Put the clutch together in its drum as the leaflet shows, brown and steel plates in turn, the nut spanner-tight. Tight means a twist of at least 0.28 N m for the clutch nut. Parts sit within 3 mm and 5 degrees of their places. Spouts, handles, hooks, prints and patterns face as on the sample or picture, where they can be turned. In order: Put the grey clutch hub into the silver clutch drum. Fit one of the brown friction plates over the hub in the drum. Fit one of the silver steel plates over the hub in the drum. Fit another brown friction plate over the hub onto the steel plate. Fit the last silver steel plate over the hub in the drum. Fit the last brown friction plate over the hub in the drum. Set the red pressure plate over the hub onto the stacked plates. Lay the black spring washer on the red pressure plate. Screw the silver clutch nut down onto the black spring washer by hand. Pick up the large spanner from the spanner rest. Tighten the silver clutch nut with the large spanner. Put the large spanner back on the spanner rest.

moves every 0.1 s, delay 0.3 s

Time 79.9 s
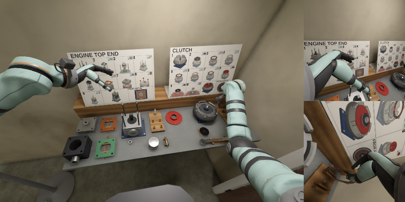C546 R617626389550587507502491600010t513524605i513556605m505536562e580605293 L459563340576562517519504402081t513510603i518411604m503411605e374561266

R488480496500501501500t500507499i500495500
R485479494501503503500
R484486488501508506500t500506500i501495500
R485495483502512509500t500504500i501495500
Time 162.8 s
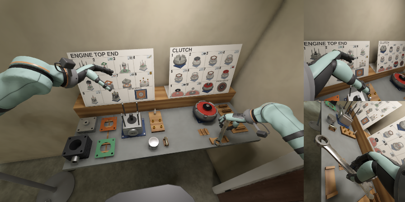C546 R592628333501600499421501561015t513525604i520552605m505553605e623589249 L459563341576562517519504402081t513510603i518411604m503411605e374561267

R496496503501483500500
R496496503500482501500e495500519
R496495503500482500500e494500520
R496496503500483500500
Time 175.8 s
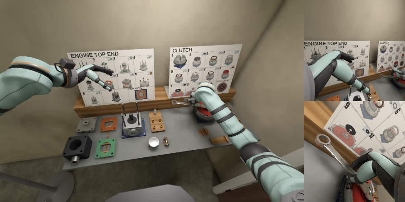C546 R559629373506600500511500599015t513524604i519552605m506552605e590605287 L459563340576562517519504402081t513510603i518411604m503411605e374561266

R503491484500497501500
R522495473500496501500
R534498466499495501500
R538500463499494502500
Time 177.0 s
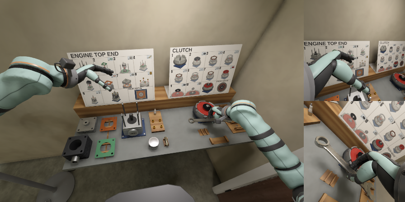C546 R580629344502600498494502600015t513525604i520553605m506552605e613603255 L459563340576562517519504402081t513510603i518411604m503411605e374561266

R515529484500498500500
R507523491500499500500
R502516496
R500511499t501512497i499495498m499495498
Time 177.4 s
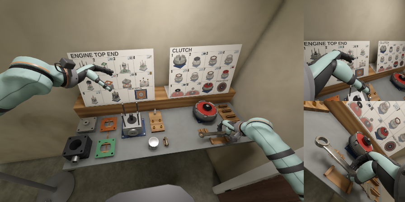C546 R593642331500600497486503599015t513525604i520553605m506552605e614603238 L459563341576562517519504402081t513510603i518411604m503411605e374561267

R499505499t500504499i500498499m500498499
Rt500499500i500501500m500501500
R500498499t500499500i500501500
Rt500498500i500502500m500502500
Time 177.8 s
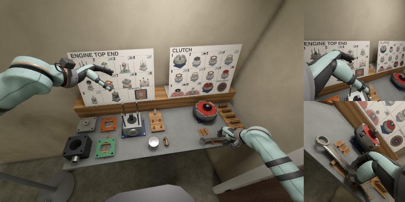C546 R596651329500600497485503599015t513525604i520552605m506552605e612605235 L459563341576562517519504402081t513510603i518411604m503411605e374561267

Rt500498500i500503500m500503500
Rt500495500i500506500m500507500
Rt500495500i500506500m500507500
Ri500505500
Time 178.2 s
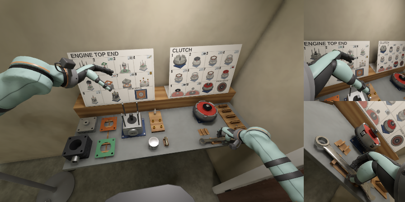C546 R596652329500600497485503599020t513522604i520554605m506554605e612605235 L459563341576562517519504402081t513510603i518411604m503411605e374561267

hold
hold
hold
hold
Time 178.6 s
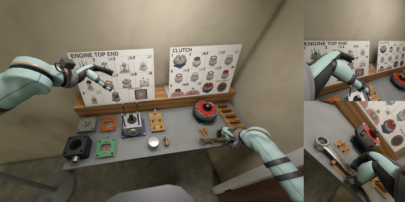C546 R596651329500600497485503599030t513518604i520560605m506561605e612605235 L459563341576562517519504402081t513510603i518411604m503411605e374561267

R499493499t500498500i500502500m499502500
R499486499t500497500i500503500m499503500
R499478498t500491500i500508500m500508500
R496471497t500487500i500513500m500513500
R489467494m500511500e509490501
R483465490e508490500
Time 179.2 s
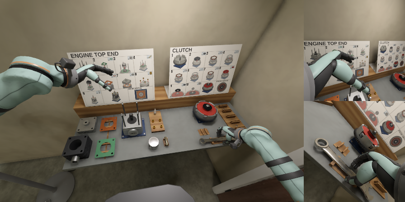C546 R595649329500600497486503599035t513516604i520563605m505563605e613604235 L459563341576562517519504402081t513510603i518411604m503411605e374561267

R483468489i500502500e508489501
R486473491e507490502
R489481494
R493488496
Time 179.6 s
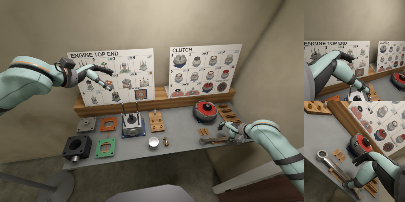C546 R591635326500600497486503599059t513504604i520575605m505575605e617599235 L459563341576562517519504402081t513510603i518411604m503411605e374561267

R497494498
hold
R500498499
hold
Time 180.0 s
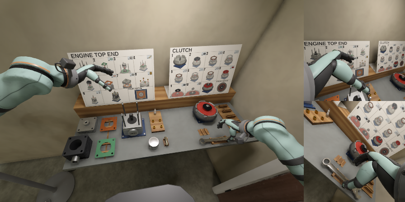C546 R586627324501600497486503599060t513503604i520576605m505576605e619596236 L459563341576562517519504402081t513510603i518411604m503411605e374562267

hold
hold
hold
hold
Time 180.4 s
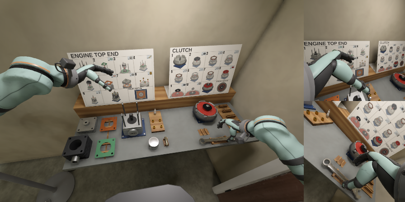C546 R586627324500600497485503599060t513503604i520576605m505576605e619596236 L459563341576562517519504402081t513510603i518411604m503411605e374561267

hold
hold
hold
hold
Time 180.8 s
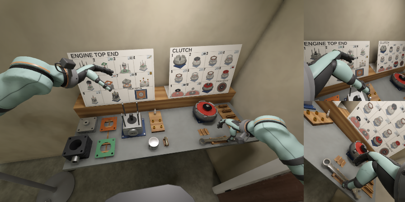C546 R586627324500600497485503599060t513503604i520576605m505576605e619596236 L459563341576562517519504402081t513510603i518411604m503411605e374561267

done
